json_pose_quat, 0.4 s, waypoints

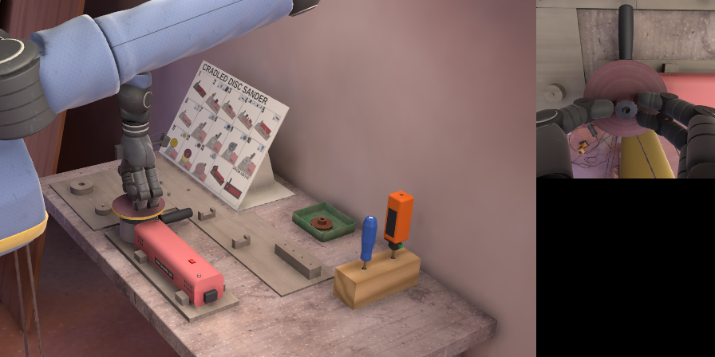R 507 22 101, 0 -1 -100, -23 -97 1, 31, tips 0 -27 158, 15 26 161, -15 26 161. Base. Camera -508 -1361 1026, 65 62 -45, 71 -71 5
{"arm": {"position": [0.507, 0.022, 0.101], "rotation": [0.006, 0.994, -0.113, -0.001], "gripper": 0.031, "thumb": [0.000, -0.027, 0.158], "index": [0.015, 0.026, 0.161], "middle": [-0.015, 0.026, 0.161]}, "base": [0.000, 0.000, 0.000]}

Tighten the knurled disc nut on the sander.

{"arm": {"position": [0.507, 0.023, 0.102], "rotation": [0.004, 0.961, 0.275, -0.002], "middle": [-0.015, 0.026, 0.160]}}
